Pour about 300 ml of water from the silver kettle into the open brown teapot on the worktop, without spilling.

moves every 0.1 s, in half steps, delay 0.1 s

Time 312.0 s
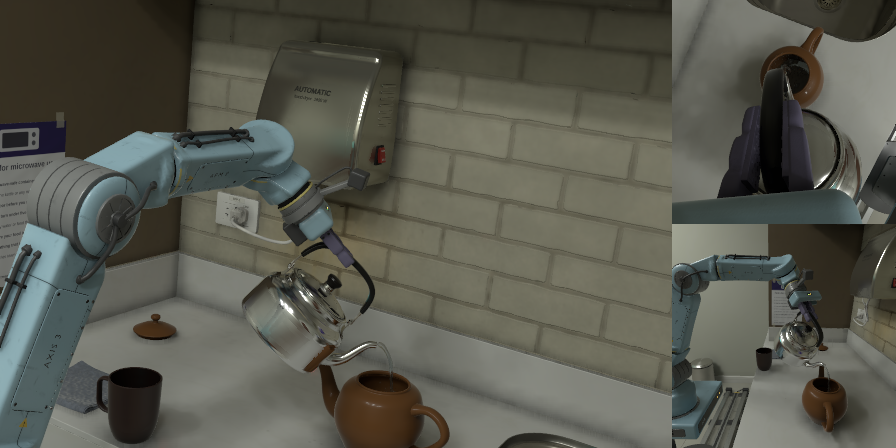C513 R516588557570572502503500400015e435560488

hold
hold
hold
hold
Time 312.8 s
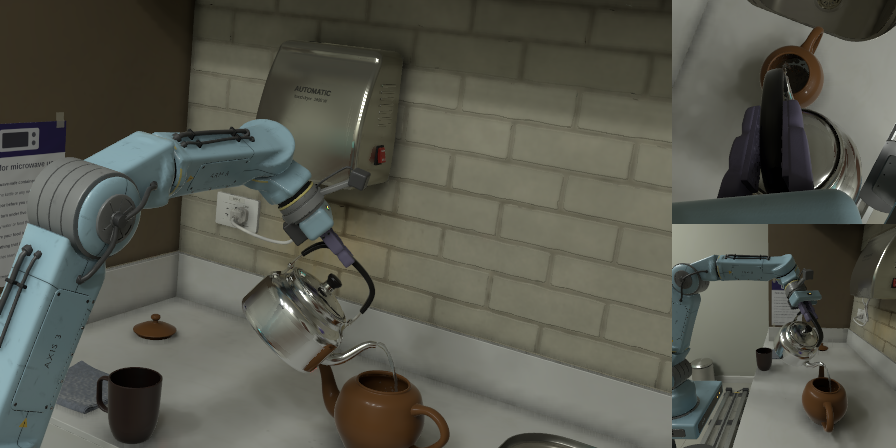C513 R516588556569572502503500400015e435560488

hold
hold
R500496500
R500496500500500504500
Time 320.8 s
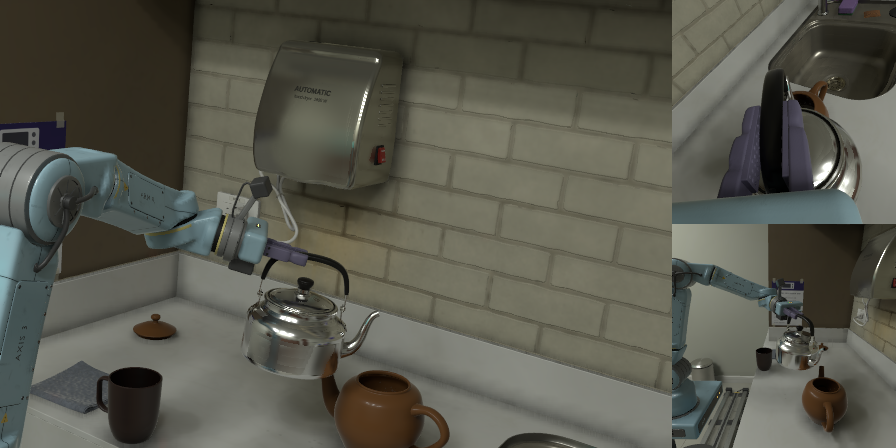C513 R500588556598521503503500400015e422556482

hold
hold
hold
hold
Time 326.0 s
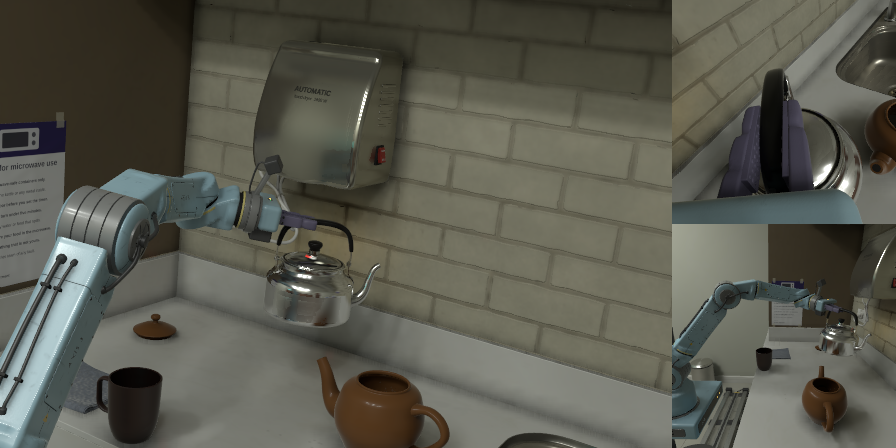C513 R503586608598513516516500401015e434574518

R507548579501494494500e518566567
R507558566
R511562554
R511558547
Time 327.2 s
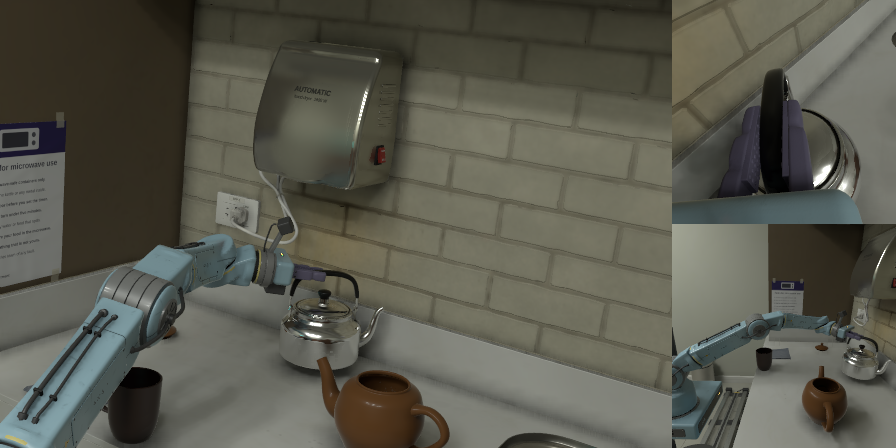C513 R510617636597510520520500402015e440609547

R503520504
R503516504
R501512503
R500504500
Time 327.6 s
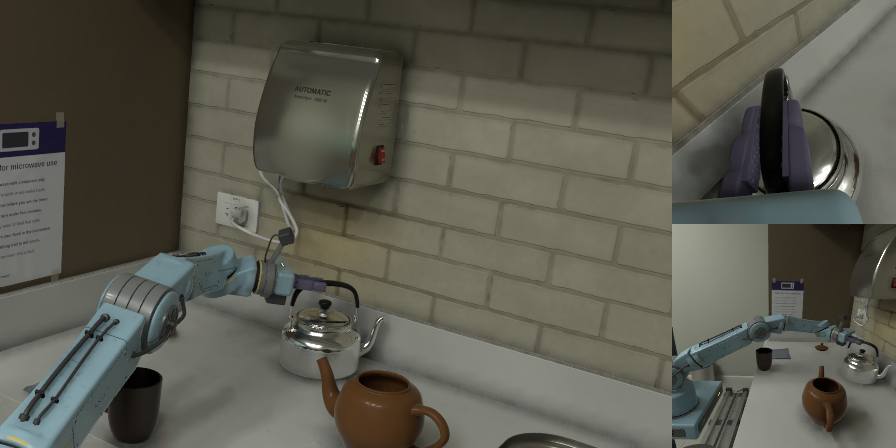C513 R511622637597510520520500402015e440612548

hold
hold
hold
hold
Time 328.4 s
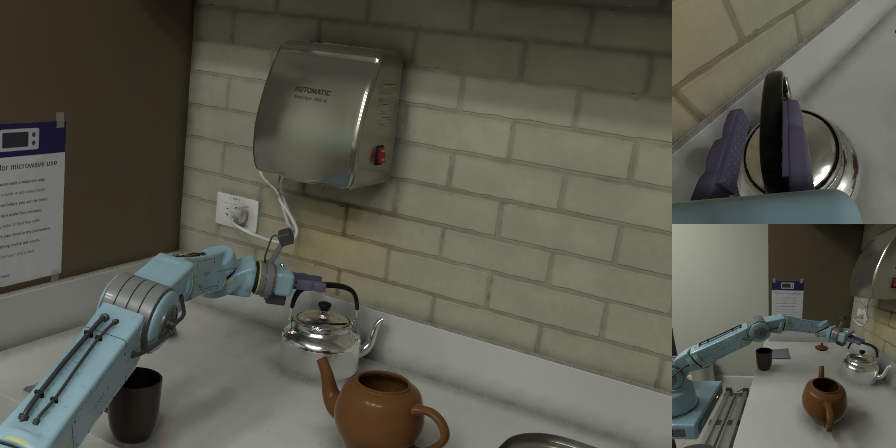C513 R511622637597510520520500402032e440612548

hold
R499496497
R496490495500500500505
R490480490
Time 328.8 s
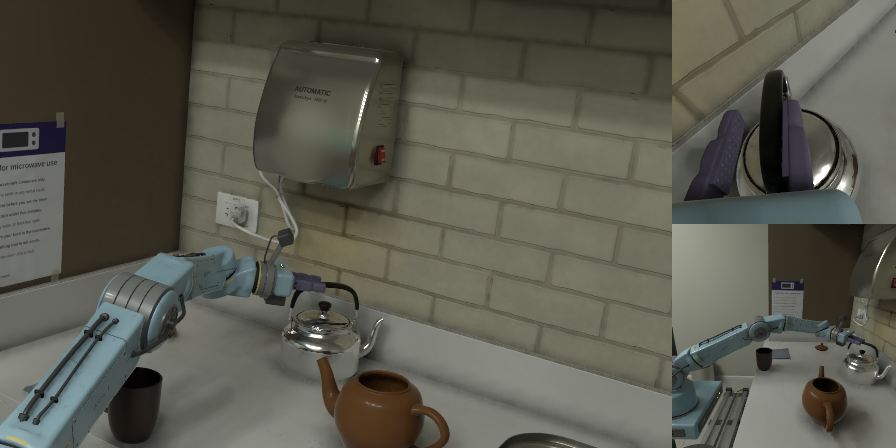C513 R511622637597510520520500402032e440611548

R485472490500500500507
R480458487e495468484
R474450485499500502506e494464483
R467446477499500506500
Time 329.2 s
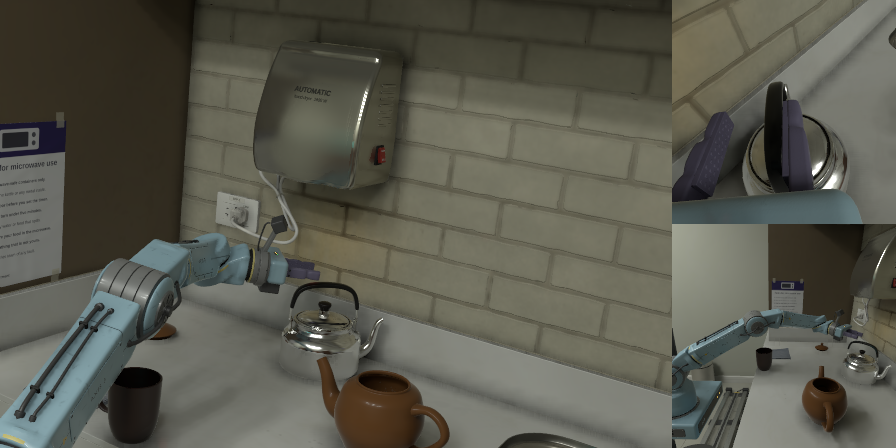C513 R507615634597510520520500402044e439606546

R460446469498500512505
R461456458495500522500
R462466449493500528504
R466476447494502531500
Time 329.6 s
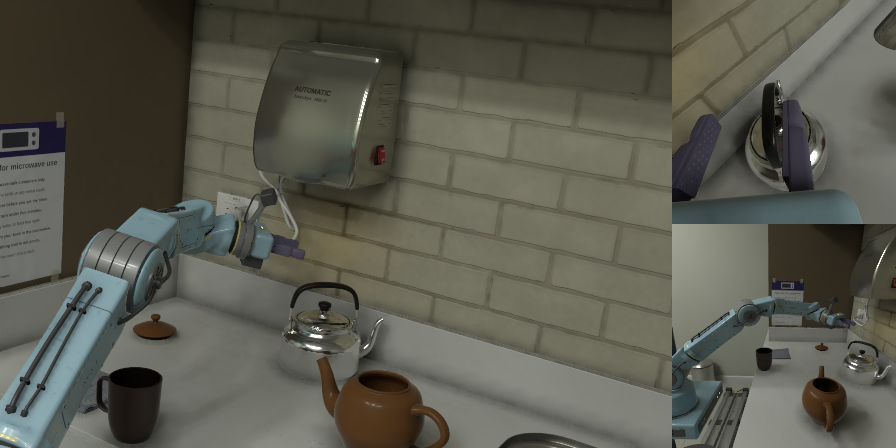C513 R498604627595522520521500402055e436593538

R467480452493500528500
R473482458494500524500
R478484465496500520503
R485490478498500515500
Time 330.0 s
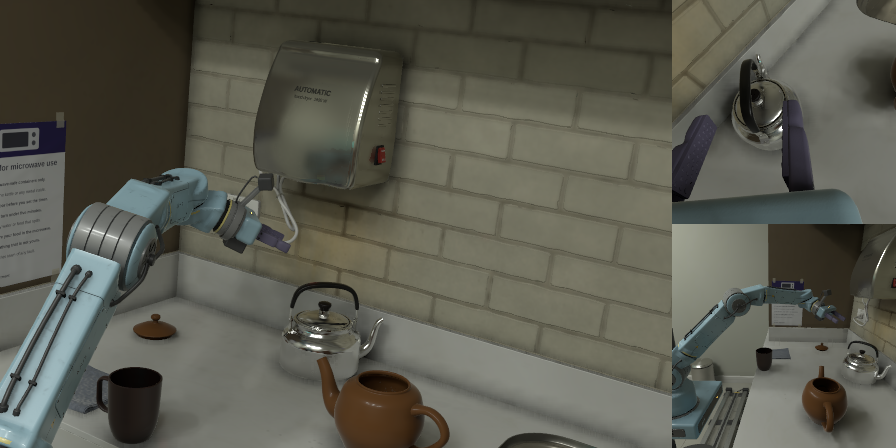C513 R492600616589542518520500402059e435582528

R492494486500502509500
R497498494
R498500499499500502500
hold
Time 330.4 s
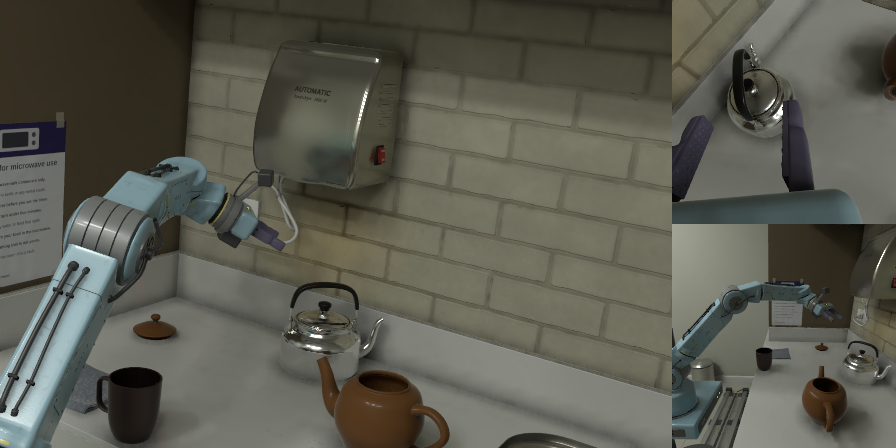C513 R490599614587547518520500402060e435579524

hold
hold
hold
hold
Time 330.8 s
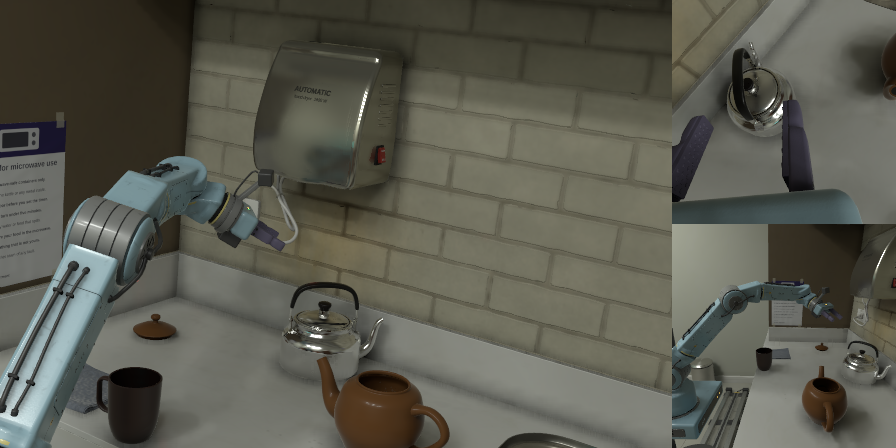C513 R490599614586547518520500402060e435579524

hold
hold
hold
hold
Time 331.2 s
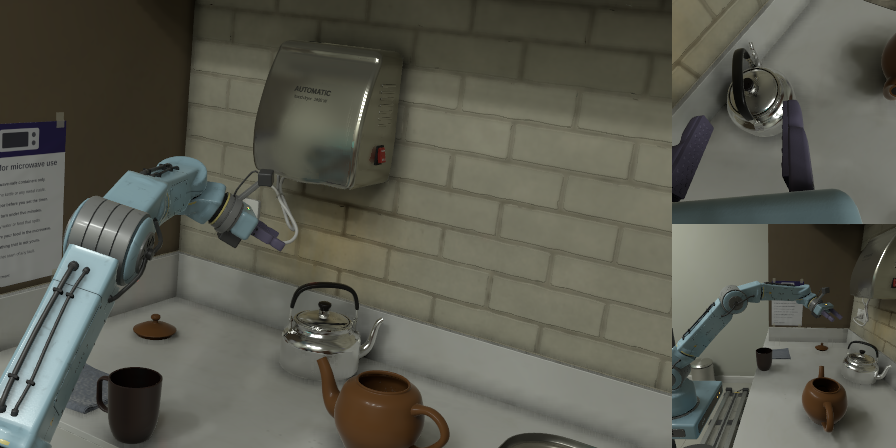C513 R490599614586547518520500402060e435579524

hold
hold
hold
hold
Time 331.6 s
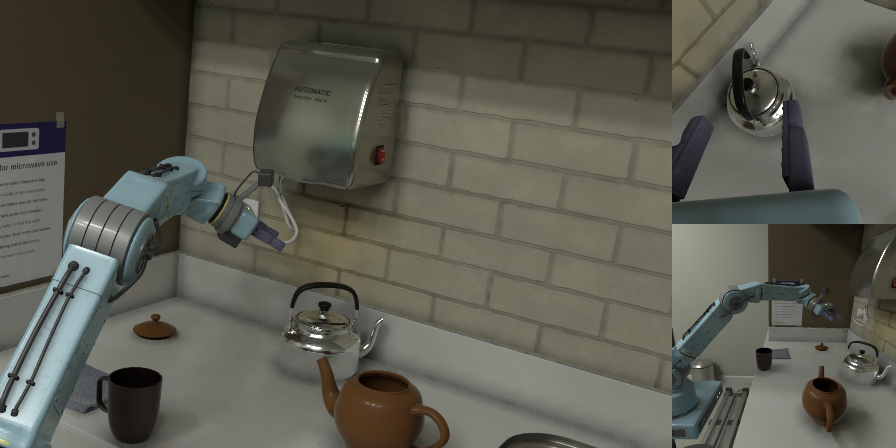C513 R490599614586547518520500402060e435579524

hold
hold
hold
hold
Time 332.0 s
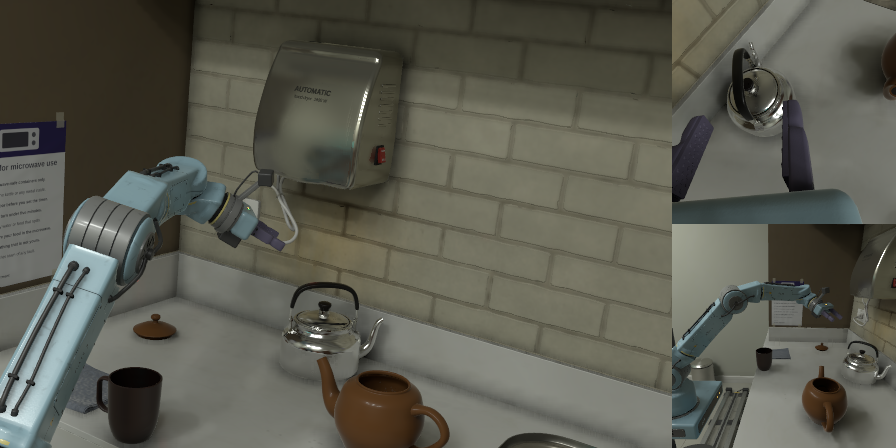C513 R490599614586547518520500402060e435579524

hold
hold
hold
hold
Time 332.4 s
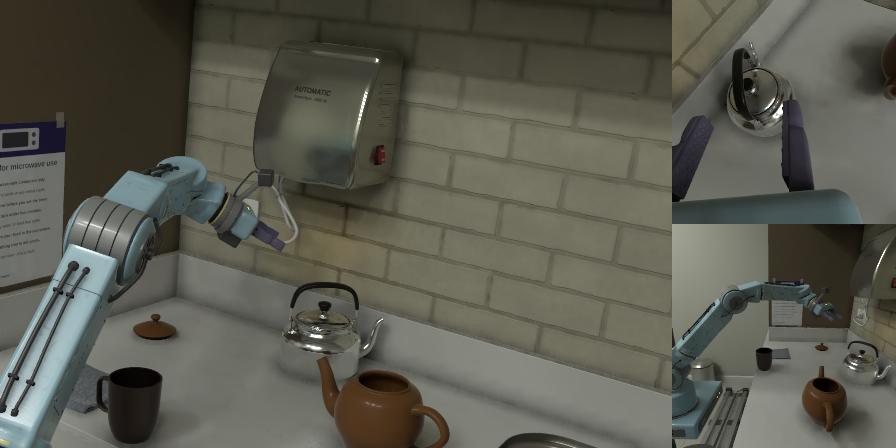C513 R490599614586547518520500402060e435579524

hold
hold
hold
hold
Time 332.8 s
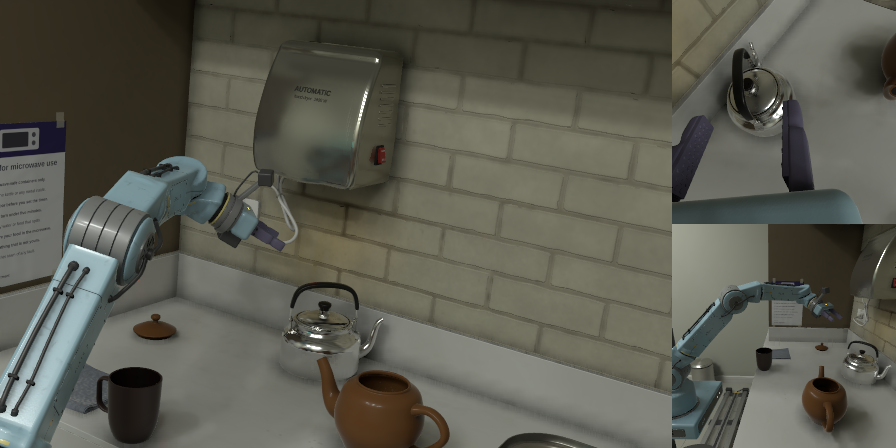C513 R490599614586547518520500402060e435579524

hold
hold
hold
hold
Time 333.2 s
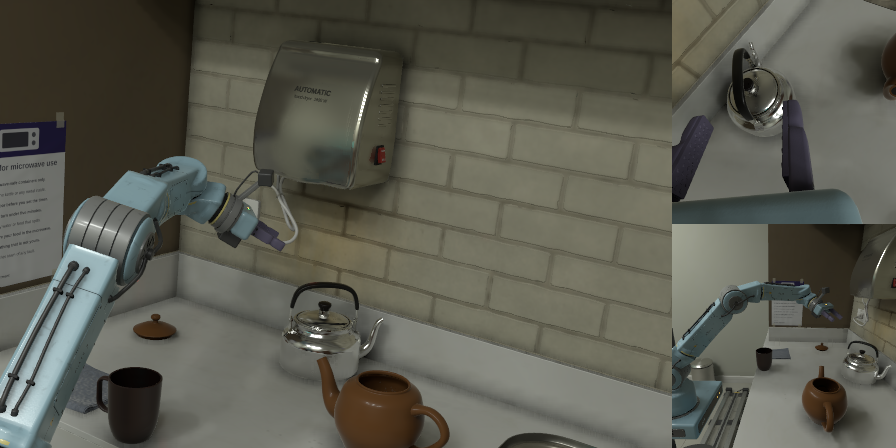C513 R490599614586547518520500402060e435579524

hold
hold
hold
hold
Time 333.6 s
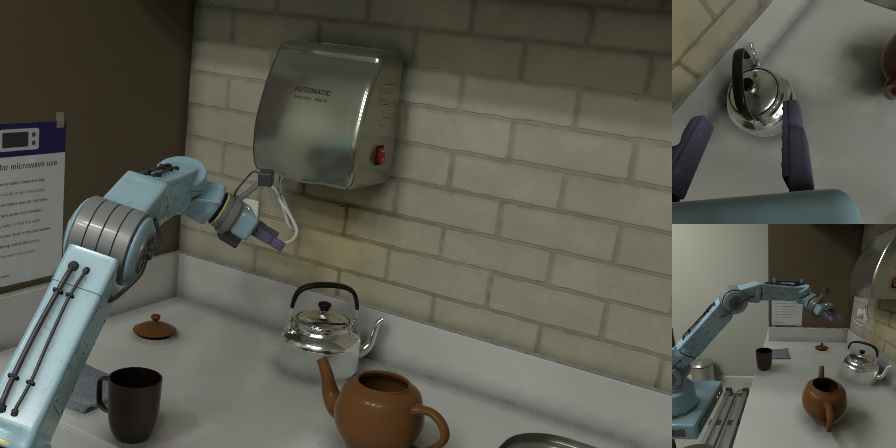C513 R490599614586547518520500402060e435579524

hold
hold
hold
hold
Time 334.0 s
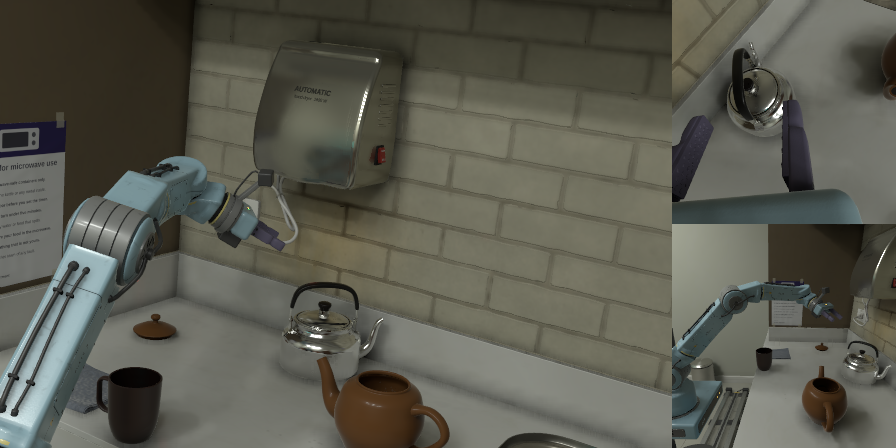C513 R490599614586547518520500402060e435579524

hold
hold
hold
hold
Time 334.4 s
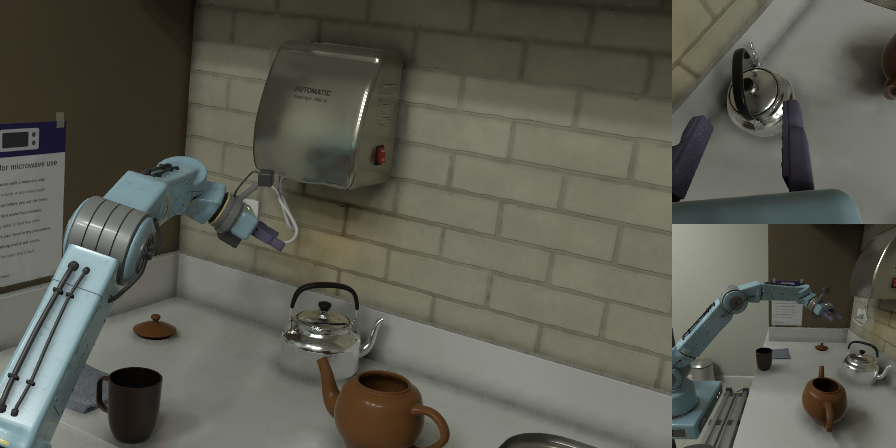C513 R490599614586547518520500402060e435579524

hold
hold
hold
hold
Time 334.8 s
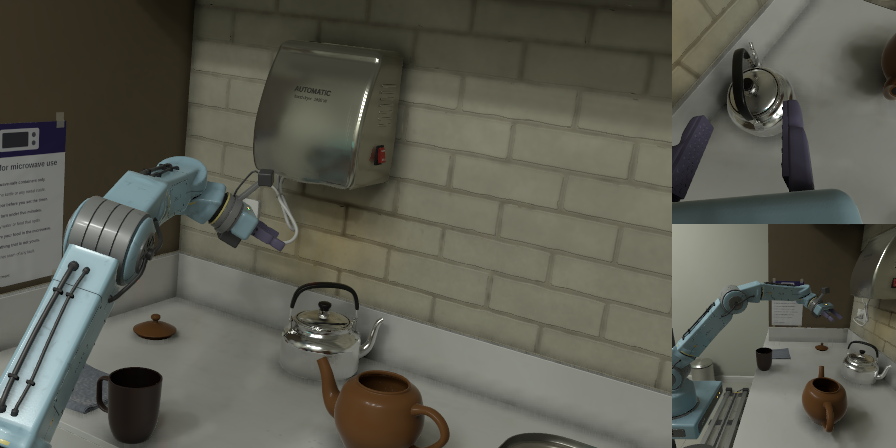C513 R490599614586547518520500402060e435579524

hold
hold
hold
hold
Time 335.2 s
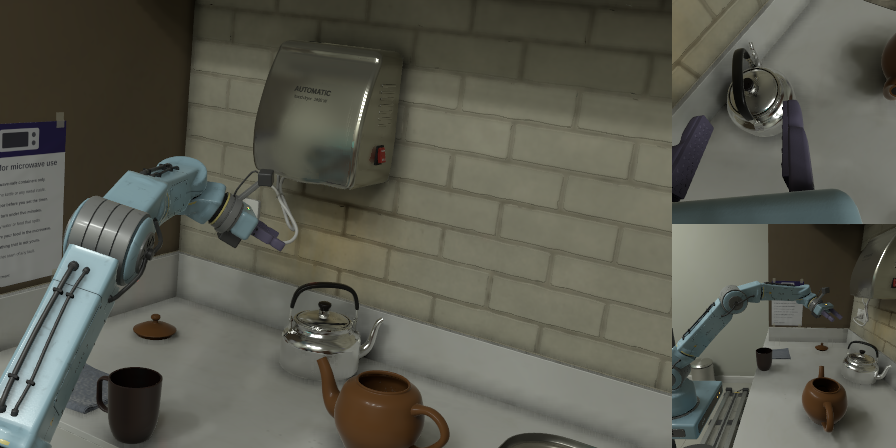C513 R490599614586547518520500402060e435579524

hold
hold
hold
hold
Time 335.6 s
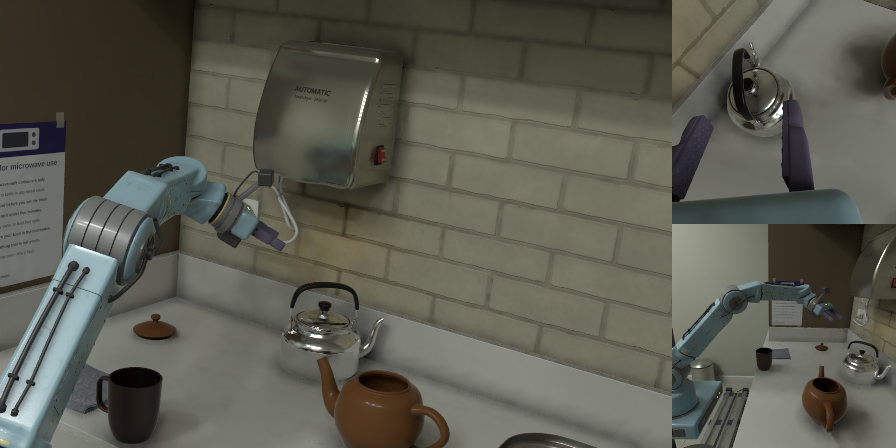C513 R490599614586547518520500402060e435579524

hold
hold
hold
hold
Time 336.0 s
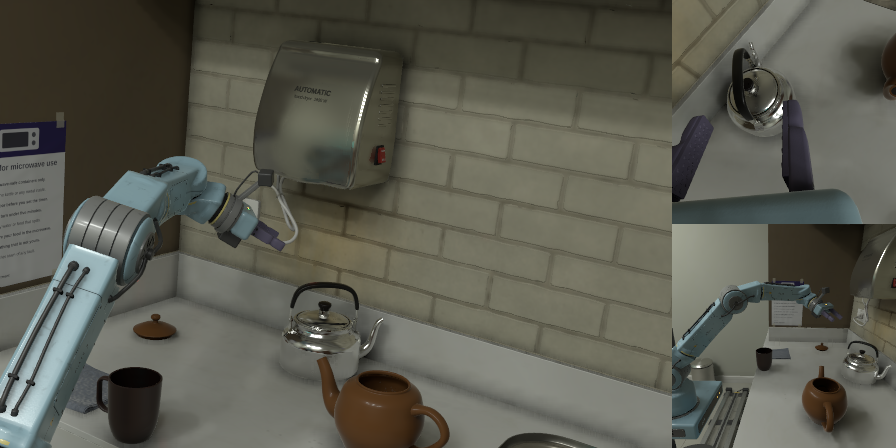C513 R490599614586547518520500402060e435579524

hold
hold
hold
hold
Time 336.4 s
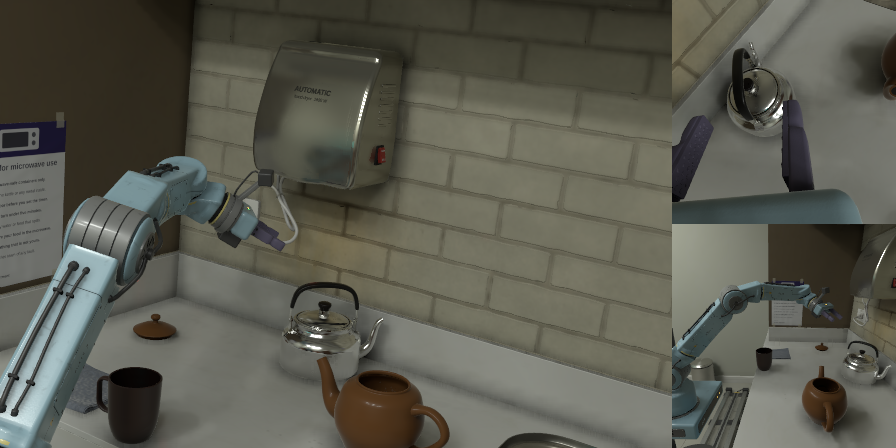C513 R490599614586547518520500402060e435579524

hold
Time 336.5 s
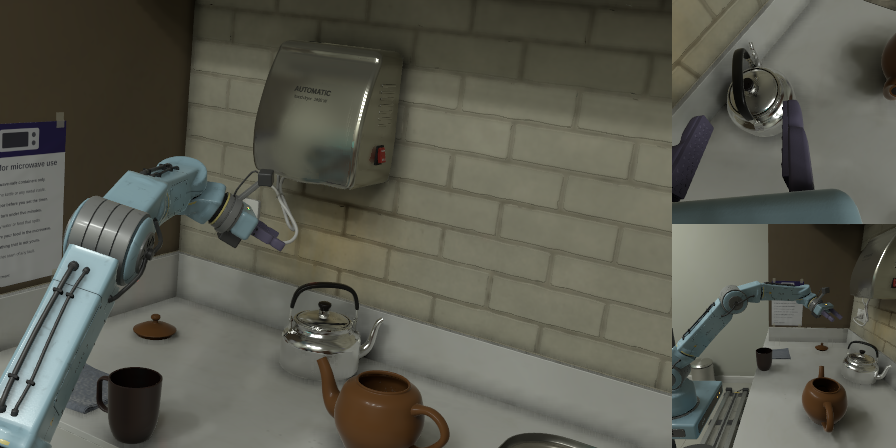C513 R490599614586547518520500402060e435579524

hold
hold
hold
hold
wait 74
done
